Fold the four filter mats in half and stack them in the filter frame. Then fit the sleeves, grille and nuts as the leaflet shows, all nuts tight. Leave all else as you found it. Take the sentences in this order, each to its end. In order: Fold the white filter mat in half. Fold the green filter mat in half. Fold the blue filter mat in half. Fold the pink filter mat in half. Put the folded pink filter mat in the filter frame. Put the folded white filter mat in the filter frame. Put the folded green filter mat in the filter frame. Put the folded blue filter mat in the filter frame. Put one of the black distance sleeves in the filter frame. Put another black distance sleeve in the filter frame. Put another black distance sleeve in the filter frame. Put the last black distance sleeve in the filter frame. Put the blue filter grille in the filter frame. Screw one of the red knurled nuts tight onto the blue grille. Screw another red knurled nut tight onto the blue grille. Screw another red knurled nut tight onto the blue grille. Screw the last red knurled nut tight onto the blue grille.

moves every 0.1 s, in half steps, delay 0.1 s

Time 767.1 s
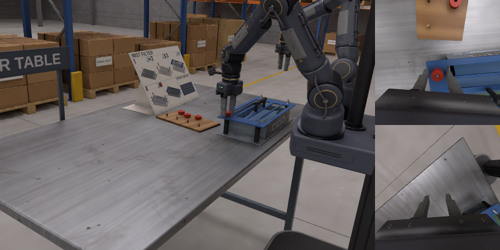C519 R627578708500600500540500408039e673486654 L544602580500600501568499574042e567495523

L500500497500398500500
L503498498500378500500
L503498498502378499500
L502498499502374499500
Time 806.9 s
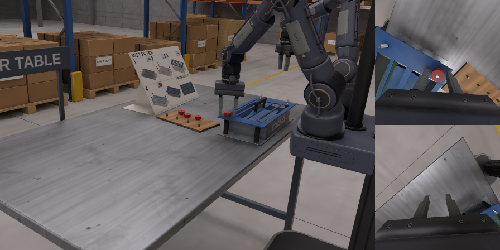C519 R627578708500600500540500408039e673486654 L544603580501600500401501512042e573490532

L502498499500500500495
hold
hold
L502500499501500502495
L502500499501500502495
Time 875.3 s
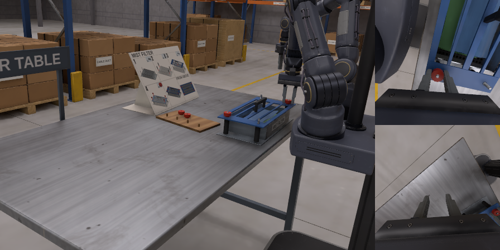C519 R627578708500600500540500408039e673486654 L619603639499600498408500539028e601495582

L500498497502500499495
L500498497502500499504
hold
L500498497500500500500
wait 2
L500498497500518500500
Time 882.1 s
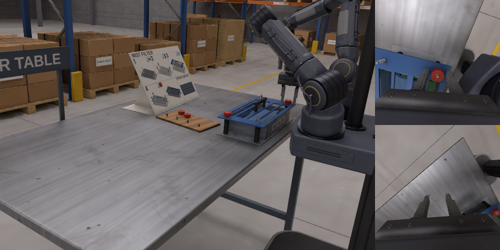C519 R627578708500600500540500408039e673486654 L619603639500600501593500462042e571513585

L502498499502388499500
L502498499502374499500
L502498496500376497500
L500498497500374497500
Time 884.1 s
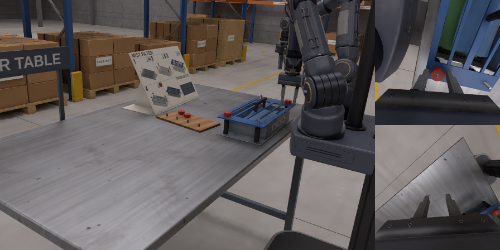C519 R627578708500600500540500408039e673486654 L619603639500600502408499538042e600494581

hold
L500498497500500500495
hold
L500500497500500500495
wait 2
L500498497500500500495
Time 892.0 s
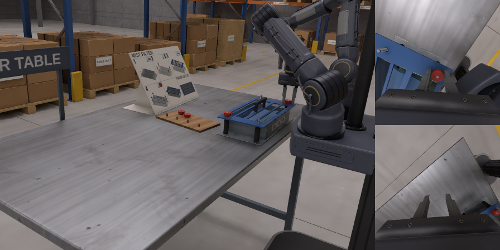C519 R627578708500600500540500408039e673486654 L619603639500600501597500475030e572512585

hold
hold
hold
hold
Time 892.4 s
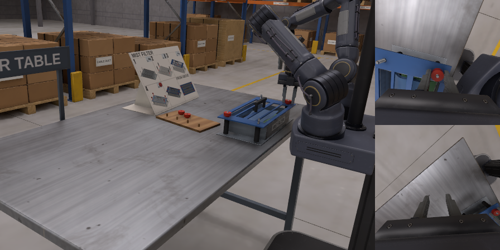C519 R627578708500600500540500408039e673486654 L619603639500600501592500462029e570513585

L500498497500500500513
hold
hold
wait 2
L502500499500474500500
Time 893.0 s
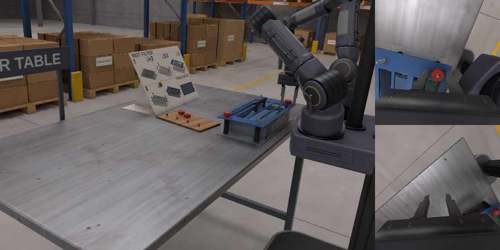C519 R627578708500600500540500408039e673486654 L619603639500600501592500462042e570513585

L502500499502426499500
L502498499502390499500
L502498496499378498500
L502498496499376498500
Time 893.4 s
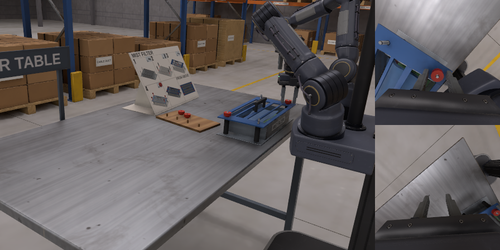C519 R627578708500600500540500408039e673486654 L619603639500600502600500506042e574509584

L500498497502378499500
L500498497502376499500
L500498497500376497500
L500500497499376498500
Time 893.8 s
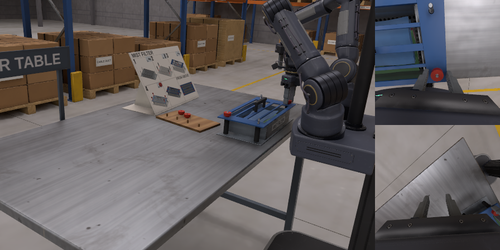C519 R627578708500600500540500408039e673486654 L619603639500600502558498582042e582503583

L500498497499376498500
L500498497502376499500
L500498497502376499500
L500498497499378498500
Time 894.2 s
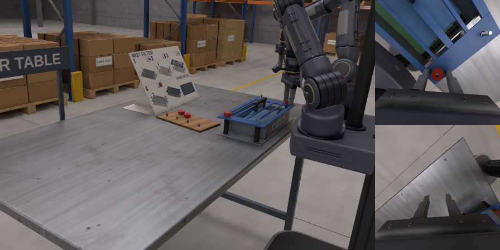C519 R627578708500600500540500408039e673486654 L619603639500600502471498596042e591497581

L500500497499374498500
L499500498500402500500
L500498497500448500500
hold
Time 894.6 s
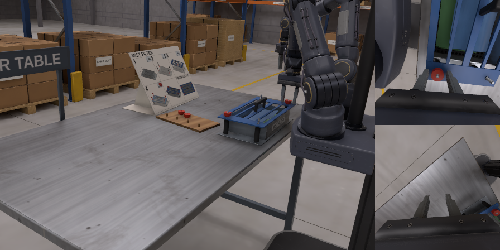C519 R627578708500600500540500408039e673486654 L619603639499600501410499543042e600494581

hold
hold
hold
L500500497502502499495
hold
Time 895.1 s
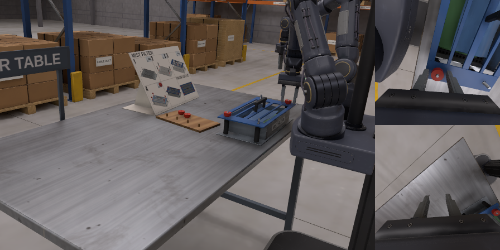C519 R627578708500600500540500408039e673486654 L619603639499600501408499538042e601494581

L500498497500500500495
hold
L502498499500500500495
hold
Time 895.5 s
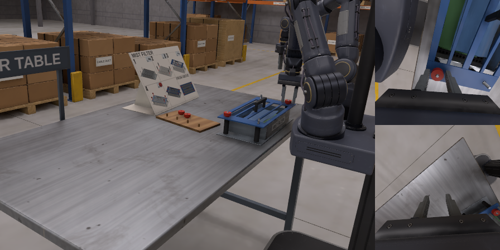C519 R627578708500600500540500408039e673486654 L619603639500600501408499538037e600494581

L500500497500500500495
L502500496501500502495
hold
L500498497500500500500
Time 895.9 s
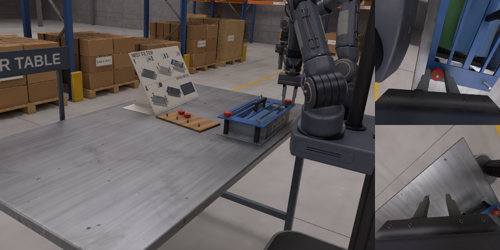C519 R627578708500600500540500408039e673486654 L619603639500600501408499538032e601494581

L499498498500500500495
hold
L500498497500500500495
hold
L500498497500500500495
L500498497500500500504
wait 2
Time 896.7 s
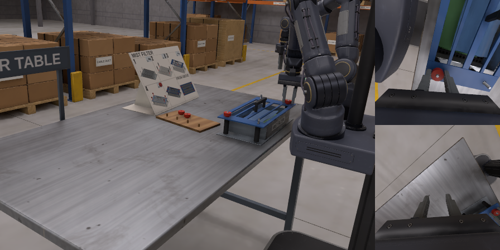C519 R627578708500600500540500408039e673486654 L619603639500600501408499538029e600494581

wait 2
L500498497500516500500
L500498497501546502500
L502498499501570502500
L500500497501578502500
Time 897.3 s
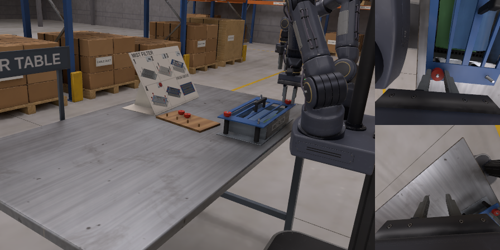C519 R627578708500600500540500408039e673486654 L619603639500600502418499557029e599494581

L500500497501576502500
L500500497500578503504
L502500499500580503504
L502500499501576502500
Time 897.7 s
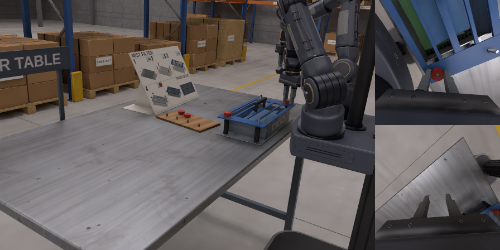C519 R627578708500600500540500408039e673486654 L619603639500600501460499591030e593497581

L499498498501558502504
L499498498501538502500
L502498499501528502504
L500498497503526500500
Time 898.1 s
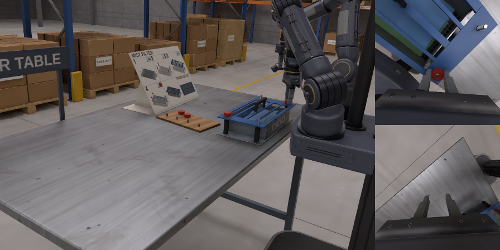C519 R627578708500600500540500408039e673486654 L619603639500600501497499600028e588499582

L499498498502536499500
L500498497500554500500
L502498496501552502500
L505498496501538502504
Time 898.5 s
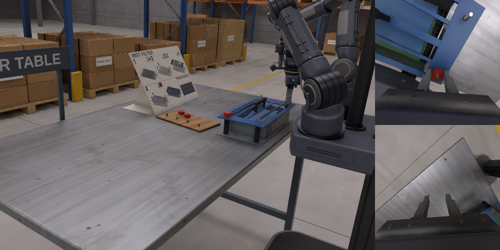C519 R627578708500600500540500408039e673486654 L619603639500600501526499597030e585501582

L502498496501530502500
L500498497500528500500
L500498497500538500500
L500500497500558500500
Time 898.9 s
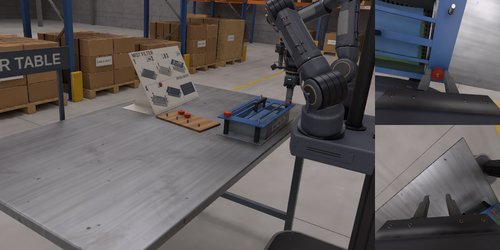C519 R627578708500600500540500408039e673486654 L619603639500600501546499589030e583502583

L500500497501572502500
L500500497503558500500
L502500496502530499504
L500500497502510499504
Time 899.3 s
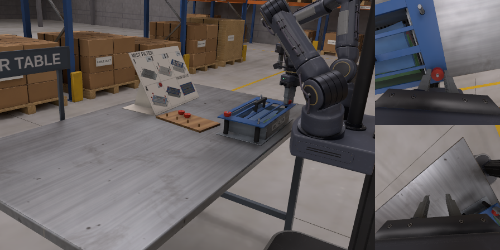C519 R627578708500600500540500408039e673486654 L619603638500600502578499562029e579505583

hold
hold
hold
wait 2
L500498497500500500514
